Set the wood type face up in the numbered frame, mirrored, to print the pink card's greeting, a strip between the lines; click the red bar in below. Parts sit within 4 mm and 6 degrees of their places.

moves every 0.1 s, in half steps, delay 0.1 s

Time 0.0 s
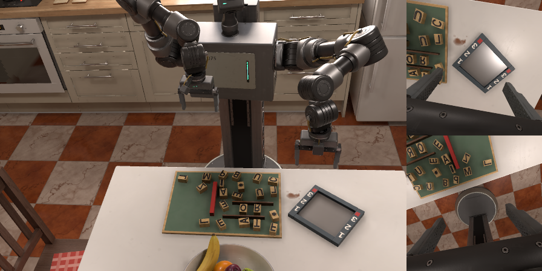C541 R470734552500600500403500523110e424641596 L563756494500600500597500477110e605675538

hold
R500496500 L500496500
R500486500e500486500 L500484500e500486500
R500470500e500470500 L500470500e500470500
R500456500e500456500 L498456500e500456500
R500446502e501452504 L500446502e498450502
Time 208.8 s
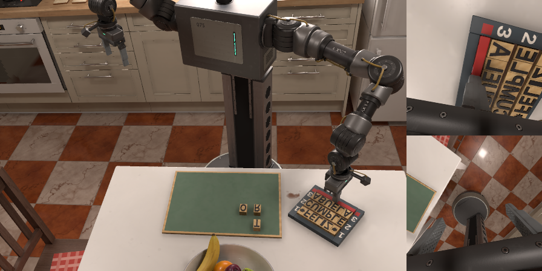C541 R396702599500600500435500576110e374625658 L583803492500600500430500429000e620696525

L502474502
L500460502
L498470502
hold
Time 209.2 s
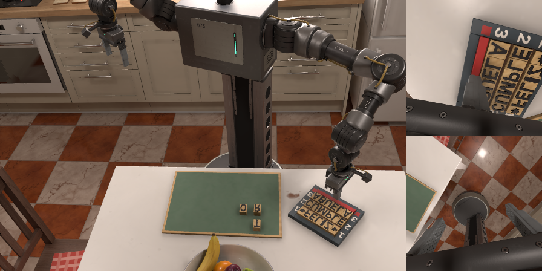C541 R396702598500600500435500576110e374625658 L584797493500600500430500429000e622695527

hold
L502502498
hold
hold
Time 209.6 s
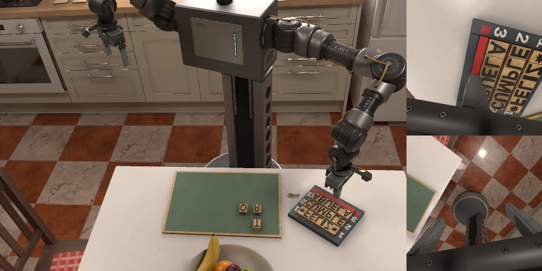C541 R396702598500600500435500576110e374625658 L584797492500600500430500429000e622695527

hold
L498498502
hold
L500498500
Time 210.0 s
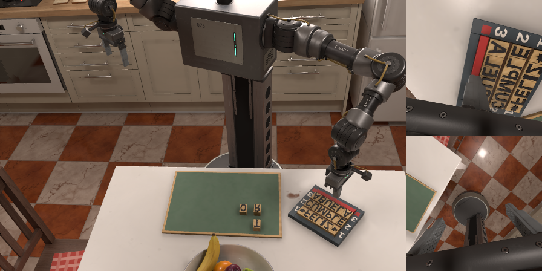C541 R396702598500600500435500576110e374625658 L583797493500600500430500429000e622695527

hold
hold
hold
L497488496500500500540
L495472493500500500540
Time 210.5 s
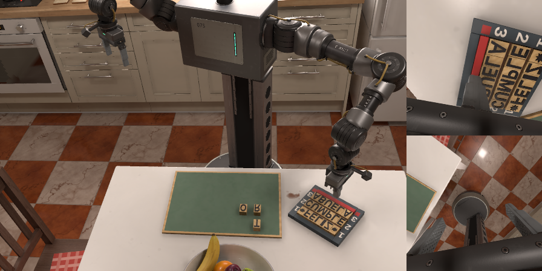C541 R396702598500600500435500576110e374625658 L584797493500600500430500429000e622694527

L489446483500500500540
L485428478500500500540
L480420473500500500540
L480426475500500500540
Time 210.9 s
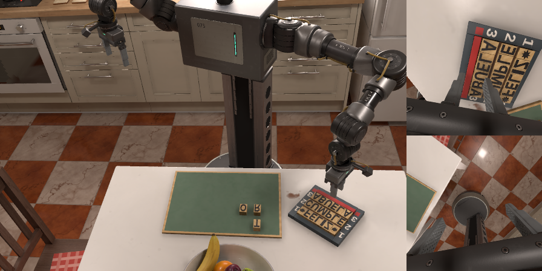C541 R396702598500600500435500576110e374625658 L581785489500600500430500429048e622691527

L485446478500500498540
L492472487502500498540
L497490494
hold
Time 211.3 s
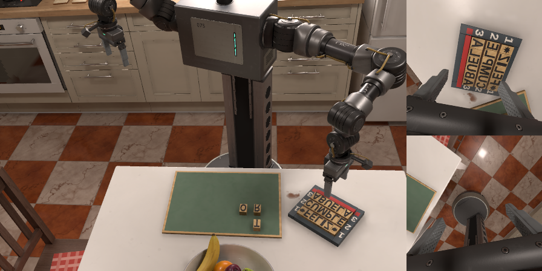C541 R396702598500600500435500576110e374625658 L579776485500600500430500429106e620689525

hold
hold
L500500500
hold
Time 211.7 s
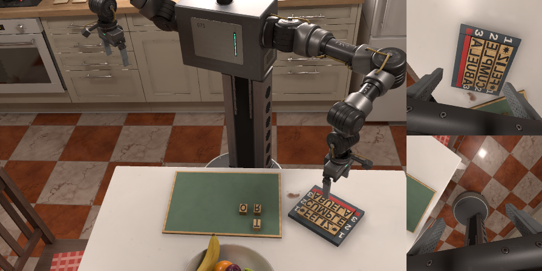C541 R396702598500600500435500576110e374625658 L579776485500600500430501429110e619689525

hold
hold
hold
hold
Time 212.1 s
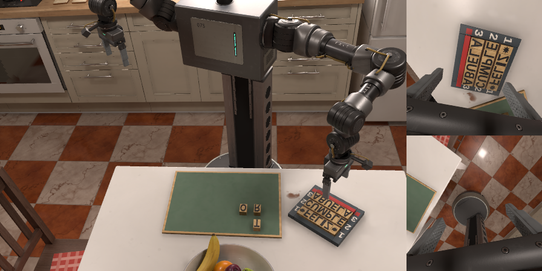C541 R396702598500600500435500576110e374625658 L579776485501600500430501429110e619689525

done
